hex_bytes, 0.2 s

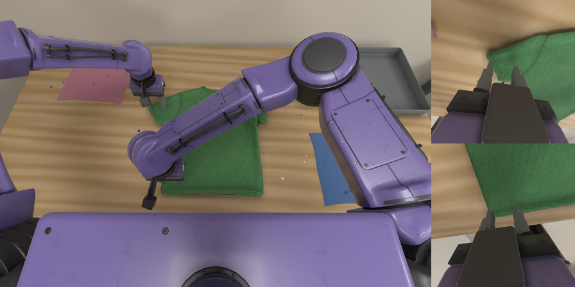R -127 593 149, 1 100 0, 100 -1 -1, 42. L -210 605 423, 0 100 0, 100 0 0, 42. Base. Head 0 66. Camera 654, 0 91 41, 100 0 0

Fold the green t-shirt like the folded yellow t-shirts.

7EF7BC8DC8008008008E38017FE8928008008008EA800800800800800
